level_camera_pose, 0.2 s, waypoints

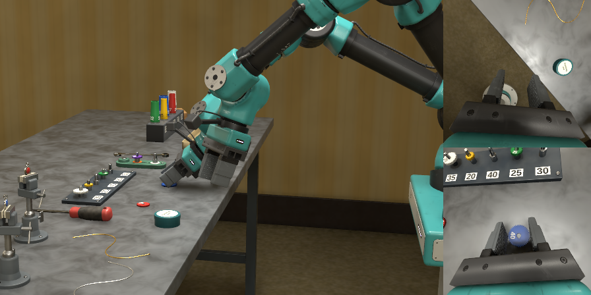R -137 528 1902, -77 64 0, 1 0 100, 41. L -10 401 1452, -32 93 -17, -47 0 88, 44. Camera 550, 0 23 97, 100 -1 0
R466632725423564500501500600041 L498600613468593483453500588044

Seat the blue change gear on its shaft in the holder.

R466631725423564501501500600034
